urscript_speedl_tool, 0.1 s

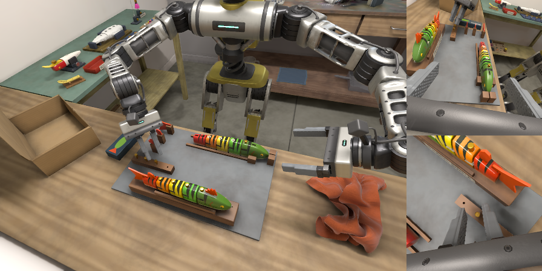R -189 510 420, 24 87 -42, -87 0 -49, 26. L 190 430 347, -82 38 42, 46 0 89, 110. Base. Camera 595, -5 72 69, 100 7 0

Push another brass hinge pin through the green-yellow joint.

speedl(in_tool([-0.007, 0.002, 0.001, 0.00, 0.00, 0.00]), a=5) # right
rq_move(196) # right
speedl(in_tool([0.000, 0.000, 0.000, 0.00, 0.00, 0.00]), a=5) # left
rq_move(0) # left
set_base([0.000, 0.000, 0.00])
